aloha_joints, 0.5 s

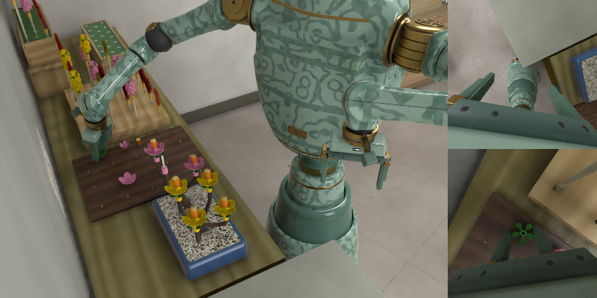R joints 31 65 -46 65 85 -72 86, 403 -604 28, 6 -16 -99, -93 -38 0, 44. L joints 107 60 -108 143 -122 97 -103, 294 221 261, 0 0 -100, 41 -91 0, 110. Torso joints 387. Base. Camera 1011 473 949, -59 -51 -63, -62 79 -6
[1.868, 1.049, -1.883, 2.500, -2.124, 1.697, -1.799, 1.00, 0.534, 1.128, -0.795, 1.140, 1.490, -1.263, 1.500, 0.40, 0.387, 0.000, 0.000, 0.000]

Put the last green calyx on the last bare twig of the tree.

[1.868, 1.050, -1.883, 2.499, -2.124, 1.697, -1.800, 1.00, 0.579, 1.311, -0.764, 1.498, 1.617, -1.477, 1.648, 0.37, 0.387, 0.000, 0.000, 0.000]
